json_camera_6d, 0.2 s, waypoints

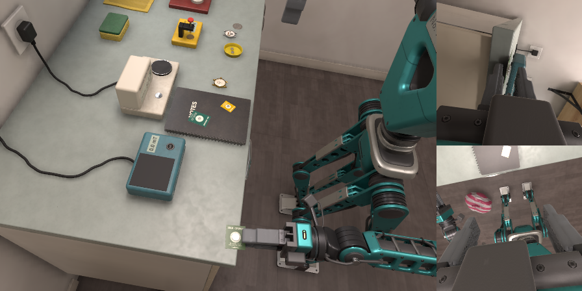R 132 -263 535, -10 54 83, 15 -82 55, 94. L 62 194 625, -100 -5 7, -4 -55 -83, 20. Camera 626, 9 -54 -83
{"right": {"position": [0.132, -0.263, 0.535], "rotation": [-0.984, -0.176, 0.002, 0.148, -0.820, 0.553], "gripper": 0.094}, "left": {"position": [0.062, 0.194, 0.625], "rotation": [-0.079, 0.834, -0.546, -0.035, -0.549, -0.835], "gripper": 0.020}}

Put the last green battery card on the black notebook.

{"right": {"position": [0.132, -0.263, 0.535], "rotation": [-0.984, -0.176, 0.002, 0.148, -0.820, 0.553], "gripper": 0.094}, "left": {"position": [0.062, 0.194, 0.625], "rotation": [-0.079, 0.834, -0.545, -0.032, -0.549, -0.835], "gripper": 0.020}}
